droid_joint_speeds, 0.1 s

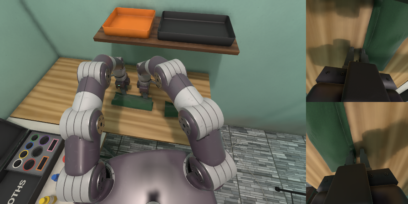R joints -21 44 28 59 0 49 -54, 529 -12 774, 0 0 -100, 97 -26 0, 20. L joints -7 55 13 62 0 52 -99, 575 123 774, -2 0 -100, -96 27 2, 21. Torso joints 598. Base. Head -6 56. Camera 13 -7 1462, 55 -6 -83, -10 -100 0

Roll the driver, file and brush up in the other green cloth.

[0.03, 0.05, -0.04, -0.06, 0.00, 0.05, -0.03, 0.78, -0.01, 0.08, -0.06, -0.11, 0.00, 0.09, 0.01, 0.78, 0.000, 0.000, 0.000, 0.00, 0.00, 0.00]
